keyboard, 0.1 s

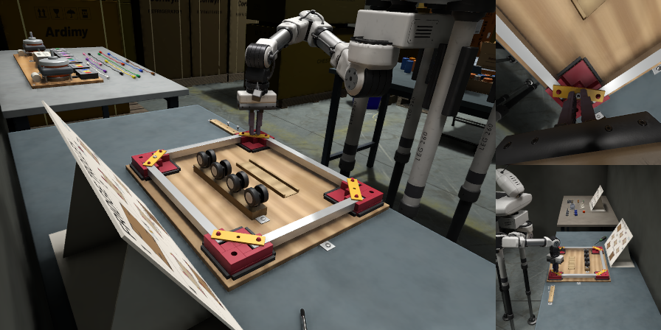R 38 372 983, 0 100 0, -98 0 -20, 10. Base. Camera 420, 2 45 89, 100 -5 0

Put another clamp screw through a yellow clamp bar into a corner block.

> e2 z15
